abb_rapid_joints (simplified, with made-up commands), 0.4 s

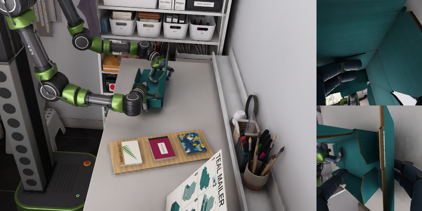R joints 10 8 83 85 -90 84, 555 -93 62, 21 68 -70, -3 -71 -70, 78, tips 0 -48 145, 12 47 146, -12 46 147. L joints 10 10 74 78 -47 142, 631 126 23, 24 -77 -59, 93 2 36, 38, tips 0 31 130, 12 -20 127, -12 -27 131. Torso joints 747. Base. Camera 608 -1318 923, 0 81 -59, 100 3 5
T_ROB_R: MoveAbsJ [9.9,8.0,83.3,85.1,-89.9,83.8], v10, fine, tool0;
T_ROB_R: g_MoveTo 77.5;
T_ROB_R: Set_thumb [0.0,-48.0,145.1];
T_ROB_R: Set_index [11.5,46.8,146.4];
T_ROB_R: Set_middle [-11.5,46.4,146.5];
T_ROB_L: MoveAbsJ [10.2,9.8,74.4,77.9,-46.7,142.2], v10, fine, tool0;
T_ROB_L: g_MoveTo 37.7;
T_ROB_L: Set_thumb [0.0,31.2,130.0];
T_ROB_L: Set_index [11.5,-19.9,127.3];
T_ROB_L: Set_middle [-11.5,-27.4,130.7];
Set_torso [746.7];
Set_base [0.0,0.0,0.0];

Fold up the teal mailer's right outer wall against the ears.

T_ROB_R: MoveAbsJ [8.9,4.9,86.1,95.9,-88.3,76.2], v150, fine, tool0;
T_ROB_R: g_MoveTo 77.0;
T_ROB_R: Set_thumb [0.0,-45.7,144.1];
T_ROB_R: Set_index [11.5,47.3,146.4];
T_ROB_R: Set_middle [-11.5,46.8,146.5];
T_ROB_L: MoveAbsJ [10.2,9.5,72.9,81.0,-46.4,138.6], v40, fine, tool0;
T_ROB_L: g_MoveTo 39.7;
T_ROB_L: Set_thumb [0.0,29.4,129.5];
T_ROB_L: Set_index [11.5,-26.8,130.9];
T_ROB_L: Set_middle [-11.5,-27.6,130.6];
